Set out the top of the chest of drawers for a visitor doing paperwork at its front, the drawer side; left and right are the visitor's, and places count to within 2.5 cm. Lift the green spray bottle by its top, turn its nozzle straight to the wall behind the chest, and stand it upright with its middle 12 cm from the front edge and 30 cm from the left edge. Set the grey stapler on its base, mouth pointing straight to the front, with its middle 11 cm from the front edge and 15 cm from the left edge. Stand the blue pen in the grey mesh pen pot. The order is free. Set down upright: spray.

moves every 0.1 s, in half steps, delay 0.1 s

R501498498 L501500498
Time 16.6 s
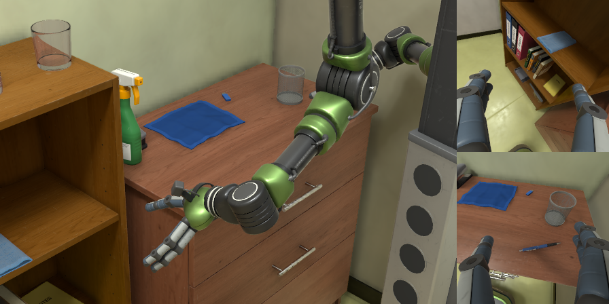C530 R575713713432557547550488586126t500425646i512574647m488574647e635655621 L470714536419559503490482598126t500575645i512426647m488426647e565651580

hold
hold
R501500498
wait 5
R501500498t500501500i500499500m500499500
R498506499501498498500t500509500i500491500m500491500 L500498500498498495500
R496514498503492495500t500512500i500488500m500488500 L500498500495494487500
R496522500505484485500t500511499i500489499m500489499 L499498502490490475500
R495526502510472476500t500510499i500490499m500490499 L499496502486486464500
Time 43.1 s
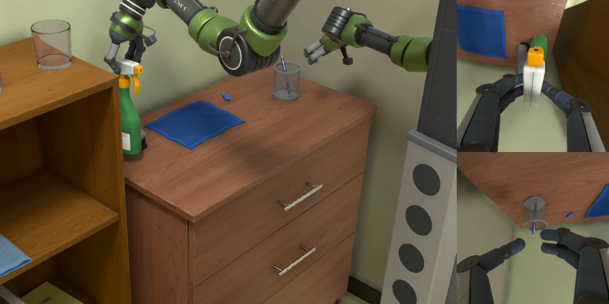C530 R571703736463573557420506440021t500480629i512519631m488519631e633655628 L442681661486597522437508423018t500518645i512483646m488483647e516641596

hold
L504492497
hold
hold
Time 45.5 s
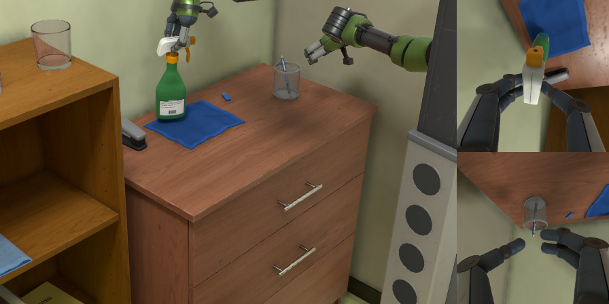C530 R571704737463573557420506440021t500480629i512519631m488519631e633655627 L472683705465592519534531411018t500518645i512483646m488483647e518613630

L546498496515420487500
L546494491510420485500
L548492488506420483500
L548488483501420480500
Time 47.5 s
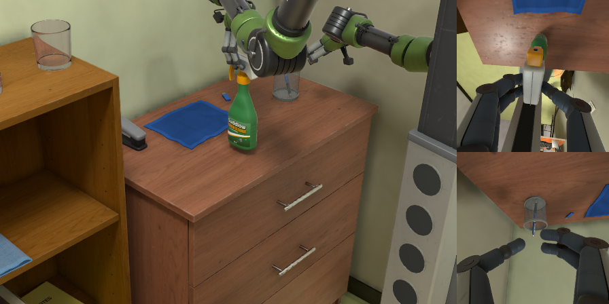C530 R571703736463573557420506440021t500480629i512519631m488519631e633655628 L517684675512596476571509570018t500518645i512483647m488483647e531645597

L505516494502496501500
L502510496
L502504496
hold
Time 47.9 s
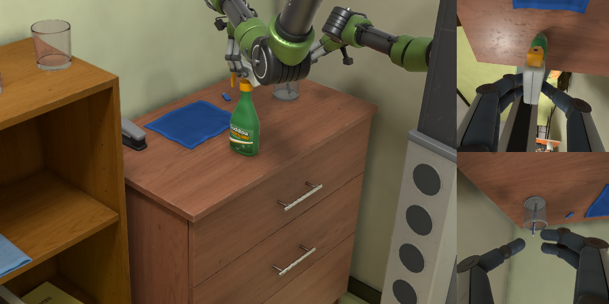C530 R571704737463573557420506440021t500480629i512519631m488519631e633655628 L518688674512597477569508572018t500518645i512483646m488483647e532646595

hold
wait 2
L501498498
L501504498t500481493i500517493m500517493
L502502496t500494498i500506498m500506498
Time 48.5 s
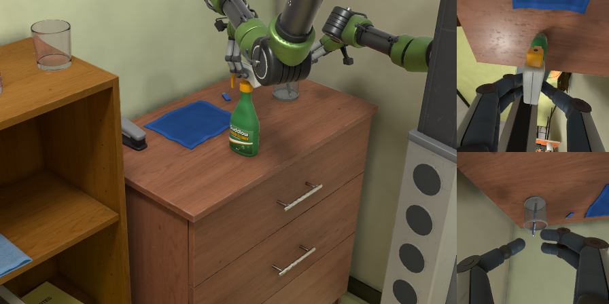C530 R571703737463573557420506440021t500480629i512519631m488519631e633655628 L518688674512597477569508572018t500518645i512483646m488483647e532646595

L502500496t500501500i500499500m500499500
Lt500502500i500498500m500498500
L500496496t500503500i500497500m500497500
L499492497t500504500i500496500m500496500
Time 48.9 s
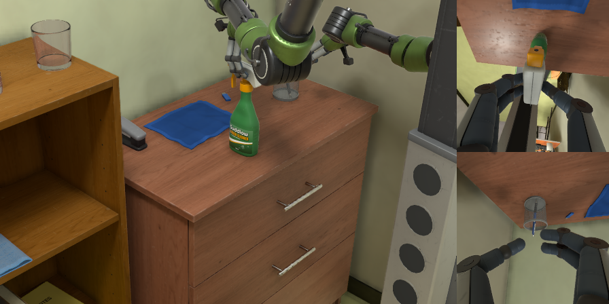C530 R571703736463573557420506440021t500480629i512519631m488519631e633655628 L518688674512597477569508572023t500521645i512481647m488480647e532646595

L501482498t500513500i500488500m500488500
L497464501t500516500i500488500m500488500
L491446505501502503500t500504500i500497500m500497500
L467428508505512512500t500505500i500493500m500493500
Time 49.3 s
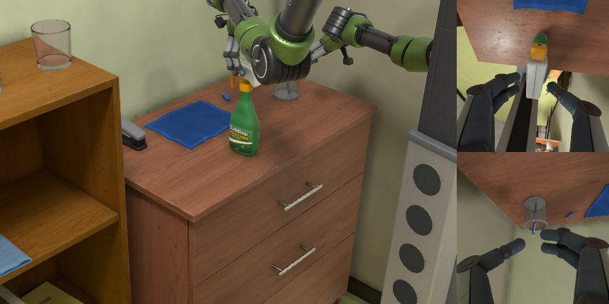C530 R571703736463573557420506440021t500480629i512519631m488519631e633655628 L518683674512597477569509571047t500534645i512470647m488470647e532645596

L441424511513524524500i500494500
L425436512520540536500
L425460508524552547500
L431478504523562553500
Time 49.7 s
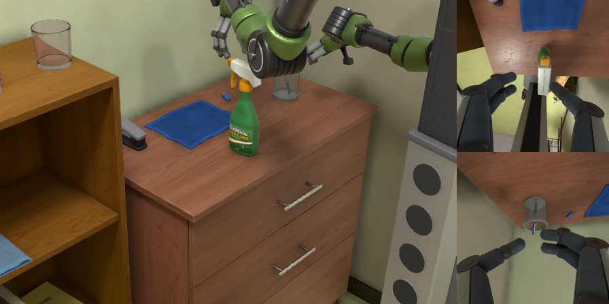C530 R571704737463573557420506440021t500480629i512519631m488519631e633655628 L507674677492599486580515559054t500537645i512465647m488465647e530644599

L438490503521568557500
L441496502517572557500
L444500501512574557500
L444502501507576554500
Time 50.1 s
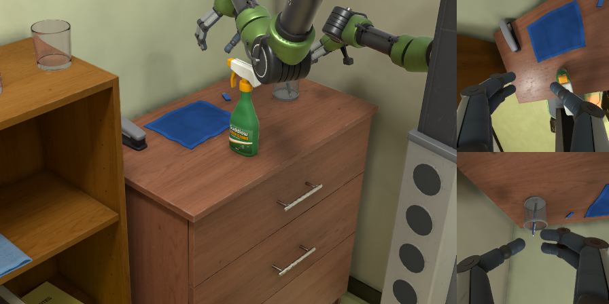C530 R571703736463573557420506440021t500480629i512519631m488519631e633655628 L495673678456590509588541524055t500537645i512464647m488465647e533646594

L442506501501578552500
L442506501496580549500
L442508501492580547500
L442510501487582545500
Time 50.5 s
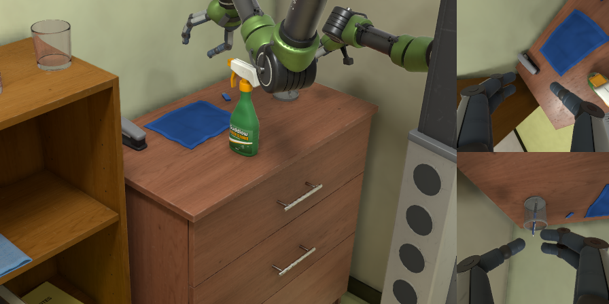C530 R571703737463573557420506440021t500480629i512519631m488519631e633655628 L486673679443577528578561490055t500537645i512464647m488465647e535649589

L442510501483582543500
L442512501478582540500
L442512501475582537500
L441512502470582534500
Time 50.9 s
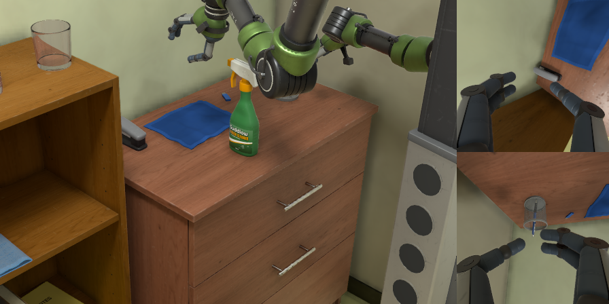C530 R571703736463573557420506440021t500480629i512519631m488519631e633655628 L476675680444568547549573453055t500537645i512464647m488465647e534649587

L441512502466582533500
L441512502461580530500
L441512502458578526500
L443512503455578525500
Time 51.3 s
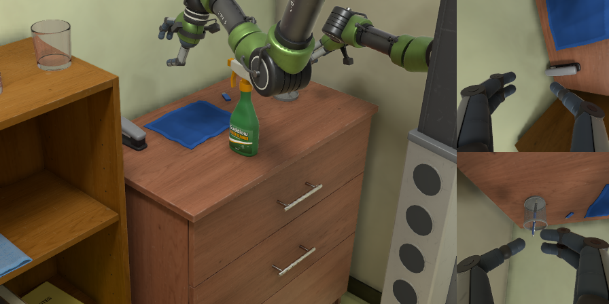C530 R571703736463573557420506440021t500480629i512519631m488519631e633655628 L466677681456570556509566425055t500537645i512464647m488465647e530648589

L443514503452578521500
L443512503447576518500
L442512505446574516500
L439516506443570512500
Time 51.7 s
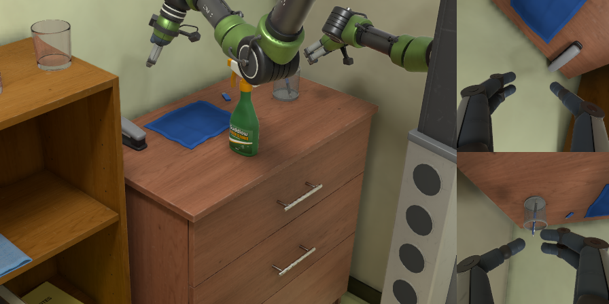C530 R571703736463573557420506440021t500480629i512519631m488519631e633655628 L457680682471581551467541415055t500537645i512464647m488465647e524643596

L434520508442566510500
L426528506447556508500
L424532505457544506500
L438534503472528502500
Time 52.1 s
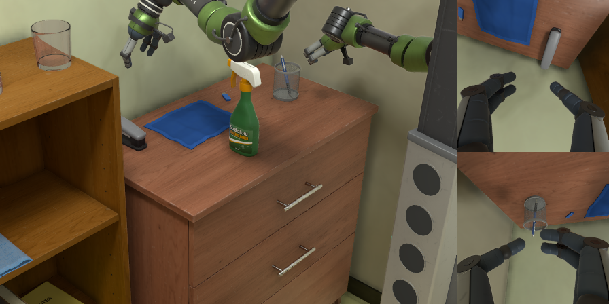C530 R571703737463573557420506440021t500480629i512519631m488519631e633655628 L446685683482593532439515422055t500537645i512464647m488465647e515634607

L457530501486514502500
L476520499
hold
hold
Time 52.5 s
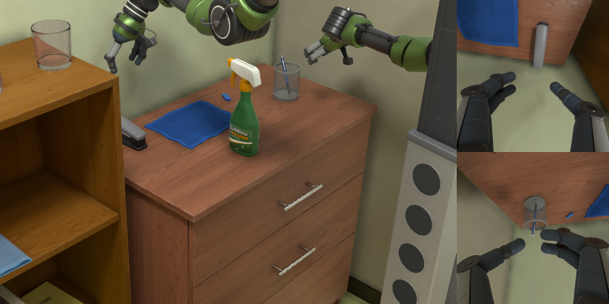C530 R571703736463573557420506440021t500480629i512519631m488519631e633655628 L440689684483595527434509426055t500537645i512464647m488465647e511630610

hold
hold
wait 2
R501502498 L502502496
R501512498e498514504 L502512496e499512502
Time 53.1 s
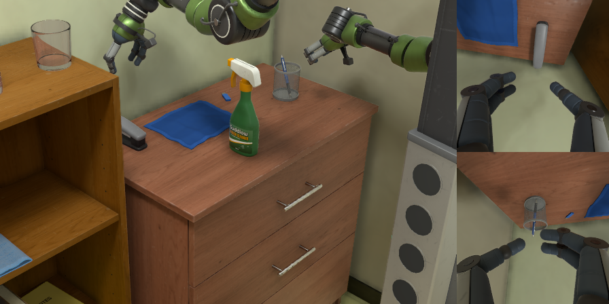C530 R571704736463573557420506440021t500480629i512519631m488519631e633655628 L440689684483595527434509426055t500537645i512464647m488465647e511630610

R501526498e498530504 L502526496e499526502
R501544498e498544504 L501544498e498542504
R501558498e498552504 L501558498e498548504
R501566498e496554503 L501564498e498550504
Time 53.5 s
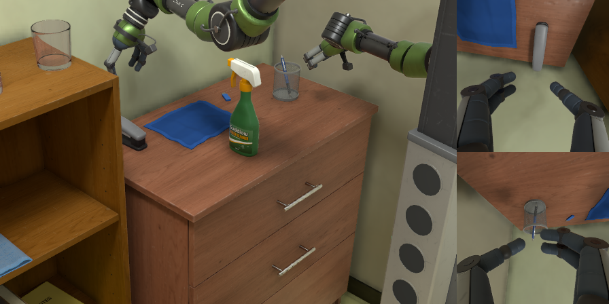C530 R571710736463573557420506440021t500480629i512519631m488519631e633661628 L440696683483595527434509426055t500537645i512464647m488465647e511635610

R501562498e498554504 L501562498e498552504
R501558498e498556504 L503556499e498552504
R501552498e498556504 L503552499e498554504
R501554498e498556504 L503554499e498554504
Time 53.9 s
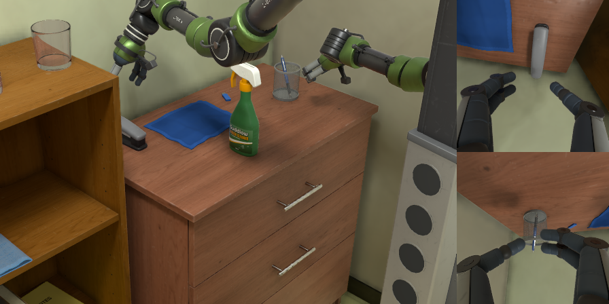C530 R571720736463573557420506440021t500480629i512519631m488519631e633670628 L440706684483595527434509426055t500537645i512464647m488465647e511644610

R503552499e499556502 L501552498e496554503
R503556499e498556504 L501556498e497554501
R501554498e499556502 L501554498e497554501
R501554498e499556502 L502554496e497554501
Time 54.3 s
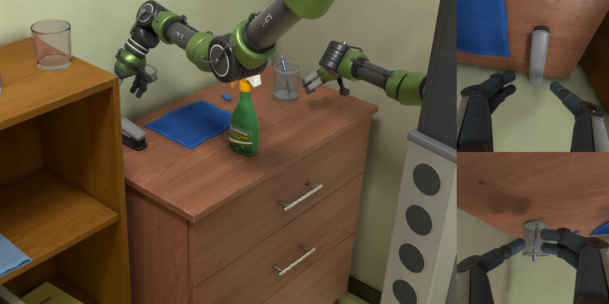C530 R571729736463573557420506440021t500480629i512519631m488519631e633679628 L440715684483595527434509426055t500537645i512464647m488465647e511654611

R501546498e499556502 L502546496e499554502
R501534498e499548502 L502534496e499548502
hold
hold
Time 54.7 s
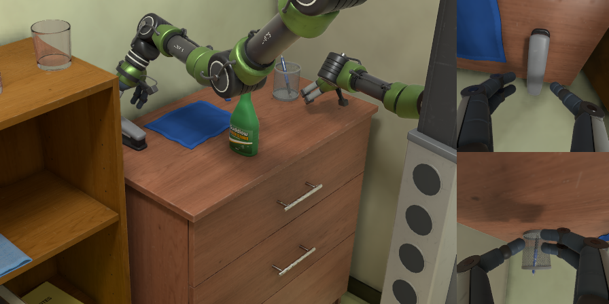C530 R571736736463573557420506440021t500480629i512519631m488519631e633687628 L440721683483595527434509426055t500537645i512464647m488465647e511662610

hold
hold
L497512501t500499500i500501500m500501500
L496524503t500494499i500505499m500505499
L491540505t500497500i500502500m500502500
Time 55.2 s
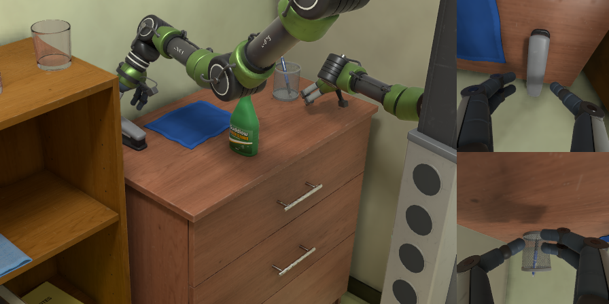C530 R571736736463573557420506440021t500480629i512519631m488519631e633687628 L440722684483595527434509426054t500536645i512465647m488465647e510661611

L490552506501500498500t500494499i500505499m500505499
L488550505t500501500i500500501m500499500
L491542505i500499500m500499500
L495530502
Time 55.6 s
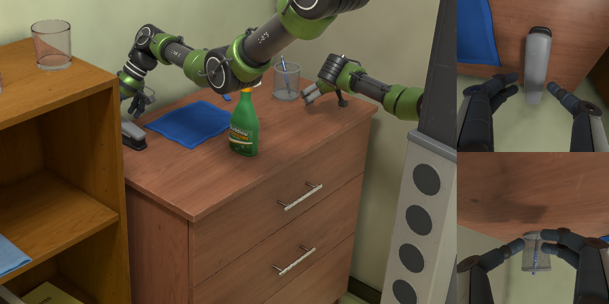C530 R571736736463573557420506440021t500480629i512519631m488519631e633687628 L438730685484595527434510426047t500532645i512468647m488468646e508657614

L498518499t500501501
L501510498
hold
hold
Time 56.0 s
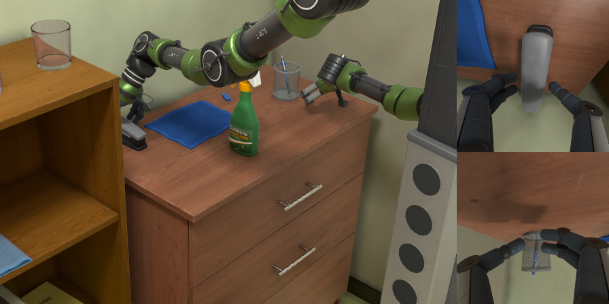C530 R571736736463573557420506440021t500480629i512519631m488519631e633687628 L437734685484595528434510426050t500534646i512467646m488467646e507656615

Lt500496500i500504500m500504500
Lt500495500i500505500m500505500
Lt500494500
Lt500494500i500505500m500505500
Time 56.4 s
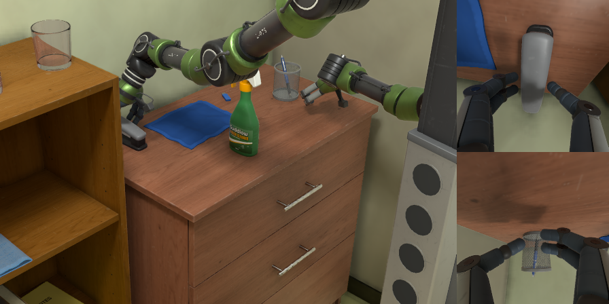C530 R571736736463573557420506440021t500480629i512519631m488519631e633687628 L437734685484595528434510426043t500530646i512470646m488471646e507656615

Lt500494500i500505500m500505500
Lt500499500i500505500m500505500
Li500505500m500499500
Lt500494498i500502499m500503499
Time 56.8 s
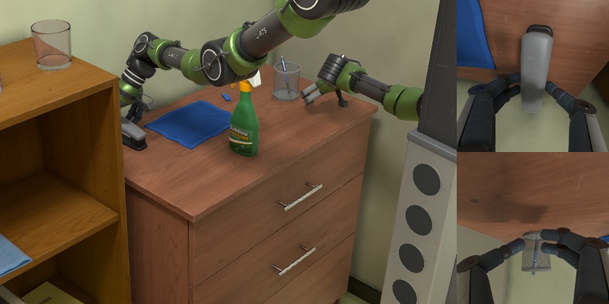C530 R571736736463573557420506440021t500480629i512519631m488519631e633687628 L437734685484595528434510426036t500528646i512475647m488474647e507656615

Lt500485496i500507498m500509498
Lt500478492i500513496m500515496
L501496498t500478491i500516495m500517495
L501492498i500517495
L501486498m500518495
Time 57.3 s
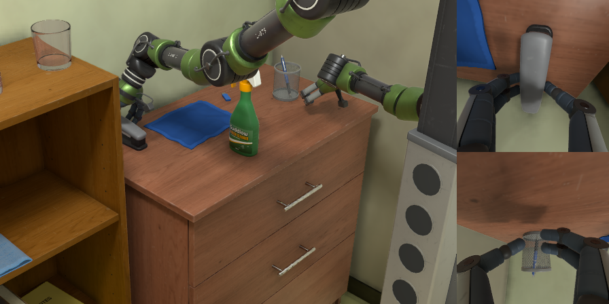C530 R571736736463573557420506440021t500480629i512519631m488519631e633687628 L437734685484595528434510426032t500524645i512475646m488475646e506656615

L502474496t500480493
L502462496
L502458496
L504460497
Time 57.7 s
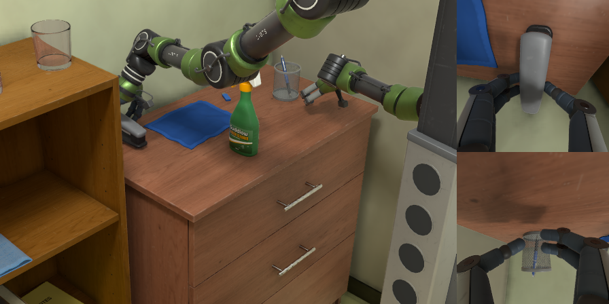C530 R571736736463573557420506440021t500480629i512519631m488519631e633687628 L437730685484595528434510426032t500524645i512475646m488475646e507657614

L504472497
hold
hold
hold
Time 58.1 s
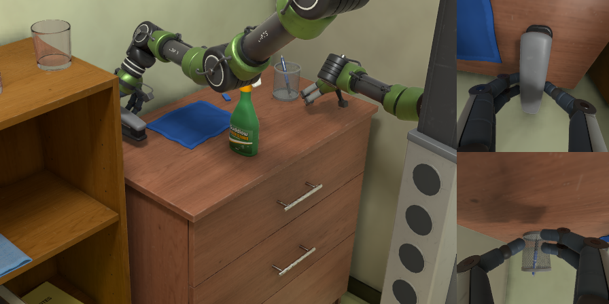C530 R571736736463573557420506440021t500480629i512519631m488519631e633687628 L437726685484595528434510426032t500524645i512475646m488475646e508658613

hold
hold
L505496498502490501500
L511496496502480501500
L518496495504462500500
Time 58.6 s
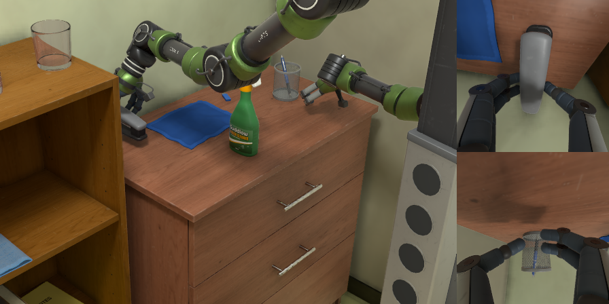C530 R571736736463573557420506440021t500480629i512519631m488519631e633687628 L438726685482595527437510423032t500524645i512475646m488475646e508658613

L525496494507448499500
L532498493510432498500
L537500492510420498500
L540500491512414499500
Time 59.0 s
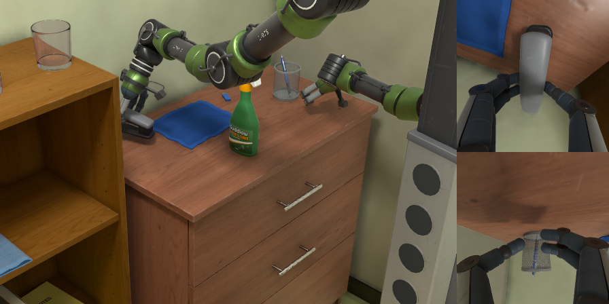C530 R571736736463573557420506440021t500480629i512519631m488519631e633687628 L442727685474593524467515407032t500524645i512475646m488475646e509657616

L540500491512412499500
L539498492513412500500
L537498492515412501500
L539498492515412501500
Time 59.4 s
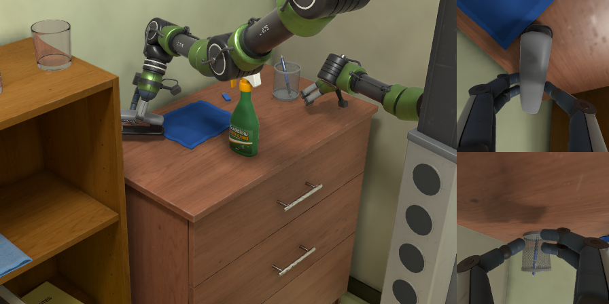C530 R571736736463573557420506440021t500480629i512519631m488519631e633687628 L448727683463592515520523405032t500524645i512475646m488475646e510654619

L539498492514410503500
L540498491514410503500
L539498488513410500500
L539498488512410499500
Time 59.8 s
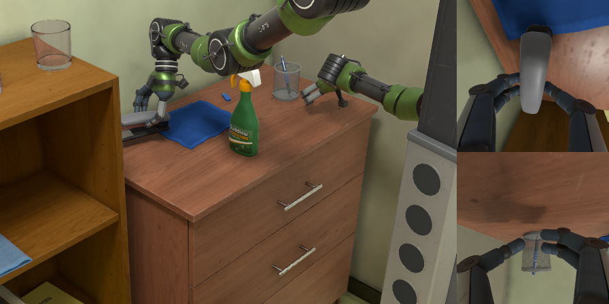C530 R571736736463573557420506440021t500480629i512519631m488519631e633687628 L454727682457590503558530425032t500524645i512475646m488475646e510652621

L540496486511410496500
L542496483508410493500
L544496479504410491500
L544496473502412487500
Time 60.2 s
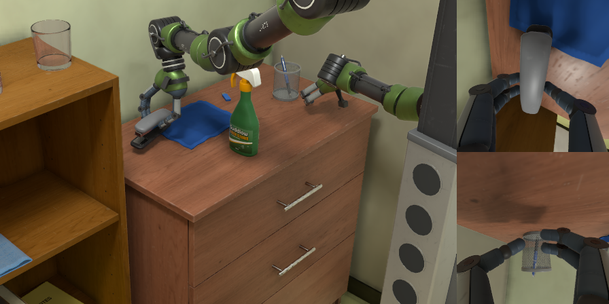C530 R571736736463573557420506440021t500480629i512519631m488519631e633687628 L460728680462592487588531464032t500524645i512475646m488475646e509652621

L548496470500412487500
L552496461499412484500t500481494i500518494m500518494
L556498454499412484500
L562500441500412482500
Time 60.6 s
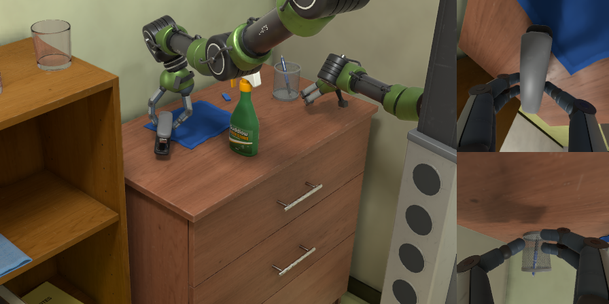C530 R571736736463573557420506440021t500480629i512519631m488519631e633687628 L469727674480594472597524510032t500524645i512475646m488475646e509656616

L567502430502414483500
L575502414502420483500
L579502403503428484500
L578502400503442486500
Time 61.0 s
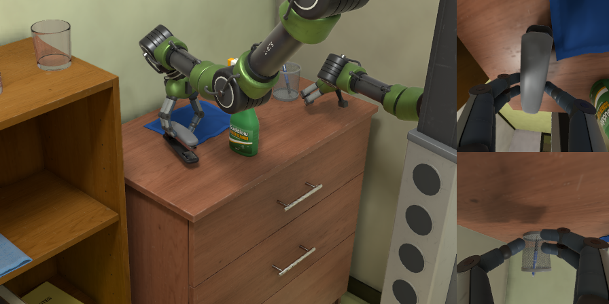C530 R571736736463573557420506440021t500480629i512519631m488519631e633687628 L480728662503595469584515553032t500525645i512476646m488475646e516671600

L569504404501456489500
L556506421499472493500
L542510436500482496500
L527518458499490497500
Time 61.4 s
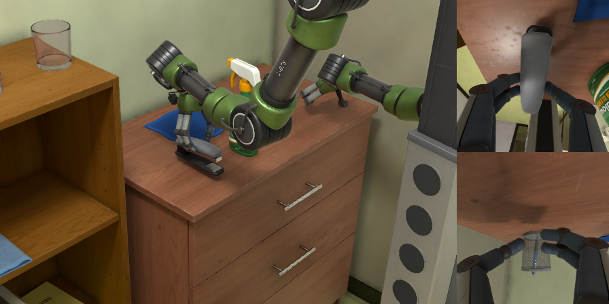C530 R571736736463573557420506440021t500480629i512519631m488519631e633687628 L491730647514595472571510569032t500525645i512476646m488475646e525680585

L517522475
L508520488
L503516495
L502510496
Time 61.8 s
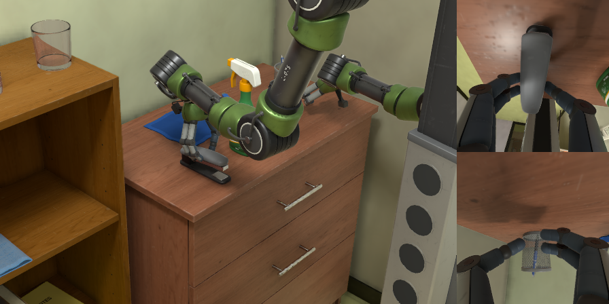C530 R571736736463573557420506440021t500480629i512519631m488519631e633687628 L492733645515595472570510570032t500525645i512476646m488475646e527682582

L501506498
hold
hold
hold
Lt500490497i500509498m500509498
